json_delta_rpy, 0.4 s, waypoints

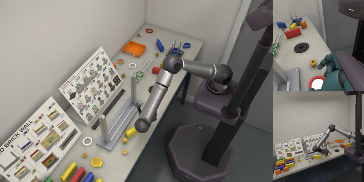R 387 305 56, 60 -37 -71, -52 -85 0, 32, tips 15 14 124, 15 79 125, 6 44 75, -10 40 66, -21 39 60. Base. Camera 1 1083 1258, 32 -56 -76, -86 -50 0

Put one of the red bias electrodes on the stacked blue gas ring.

{"arm": {"position": {"x": -0.3, "y": -1.2, "z": -37.5}, "rotation": {"roll": 0.0, "pitch": 0.0, "yaw": -0.1}, "thumb": {"thumb_x": 0.1, "thumb_y": -0.2, "thumb_z": 0.0}, "index": {"index_x": -0.3, "index_y": -0.1, "index_z": 0.2}, "middle": {"middle_x": 0.0, "middle_y": 0.1, "middle_z": 0.2}, "ring": {"ring_x": -0.1, "ring_y": -0.2, "ring_z": 0.4}, "little": {"little_x": 0.3, "little_y": 0.0, "little_z": 0.3}}, "base": {"forward": -0.1, "left": 0.1, "turn_left": 0.0}}
